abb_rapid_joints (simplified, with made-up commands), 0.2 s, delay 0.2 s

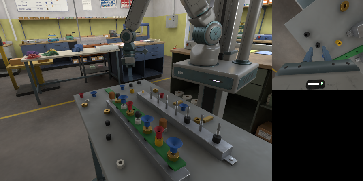R joints 22 33 -16 123 19 27 -17, 398 -241 57, 0 0 -100, 59 81 0, 33. Torso joints 530. Base. Camera 887 412 326, -58 -72 -40, -77 64 -4
MoveAbsJ [22.0,32.6,-15.9,123.2,19.2,26.5,-17.0], v10, fine, tool0;
g_MoveTo 32.8;
Set_torso [529.7];
Set_base [0.0,0.0,0.0];

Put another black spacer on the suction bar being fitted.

MoveAbsJ [22.3,32.9,-15.7,123.3,19.3,25.9,-17.2], v10, fine, tool0;
Set_base [-0.2,0.0,0.0];
